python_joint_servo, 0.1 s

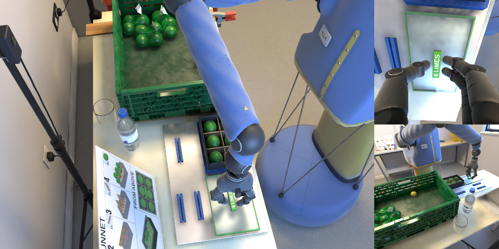R joints 108 -7 -113 100 -63 13 28, 601 257 42, 0 0 -100, -98 21 0, 27, tips 0 -26 176, 15 23 178, -15 24 178. Torso joints 560. Camera 881 712 1250, -17 -54 -83, -94 34 -3
arm.servo_j([1.884, -0.118, -1.970, 1.745, -1.092, 0.226, 0.495])
arm.gripper.move(0.027)
arm.move_thumb(0.000, -0.026, 0.176)
arm.move_index(0.015, 0.023, 0.178)
arm.move_middle(-0.015, 0.024, 0.178)
torso.move(0.560)

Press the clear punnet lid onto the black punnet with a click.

arm.servo_j([1.884, -0.117, -1.969, 1.747, -1.091, 0.223, 0.496])
arm.gripper.move(0.019)
arm.move_thumb(0.000, -0.022, 0.176)
arm.move_index(0.015, 0.018, 0.178)
arm.move_middle(-0.015, 0.019, 0.178)
